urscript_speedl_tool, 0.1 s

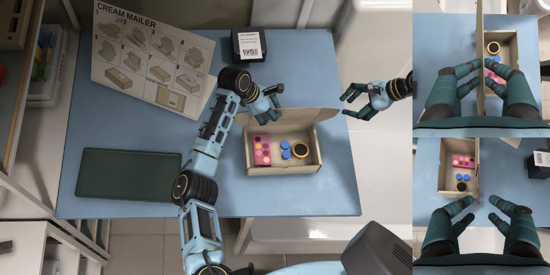R 424 1093 601, -61 79 10, -5 -16 99, 25, tips 18 -20 131, 19 21 131, -19 21 131, -19 -21 131. L 200 1111 589, 58 82 1, 2 0 -100, 0, tips 18 10 129, 19 -6 127, -19 -8 127, -19 11 127. Base. Camera 2159, 0 91 41, 100 0 0

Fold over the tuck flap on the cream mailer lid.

speedl(in_tool([-0.006, 0.026, 0.005, 0.28, -0.02, 0.25]), a=5) # right
rq_move(198) # right
set_thumb([0.000, 0.000, 0.000]) # right
set_index([0.000, 0.000, 0.000]) # right
set_middle([0.000, 0.000, 0.000]) # right
set_ring([0.000, 0.000, 0.000]) # right
speedl(in_tool([0.000, 0.000, 0.000, 0.00, 0.00, 0.00]), a=5) # left
rq_move(255) # left
set_thumb([0.000, 0.000, 0.000]) # left
set_index([0.000, 0.000, 0.000]) # left
set_middle([0.000, 0.000, 0.000]) # left
set_ring([0.000, 0.000, 0.000]) # left
set_base([0.000, 0.000, 0.00])
